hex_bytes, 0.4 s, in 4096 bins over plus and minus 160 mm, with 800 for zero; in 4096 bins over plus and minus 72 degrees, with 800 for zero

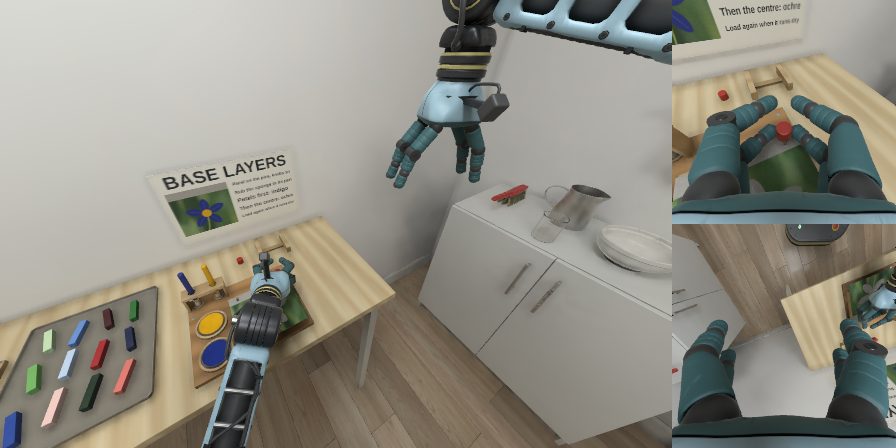R 164 160 356, 0 100 0, -99 0 -16, 112, tips 19 -66 131, 19 66 131, -19 66 131, -19 -66 131. L -159 453 407, -12 37 92, 99 0 13, 13, tips 19 14 131, 19 -14 131, -19 -16 131, -19 15 131. Base. Camera 547, 0 60 80, 100 0 0

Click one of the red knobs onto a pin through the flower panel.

8008008008008008000008008008008008008008008008008008008007F6807805800800800E248008008008008008008008087F48007F27F9800800800
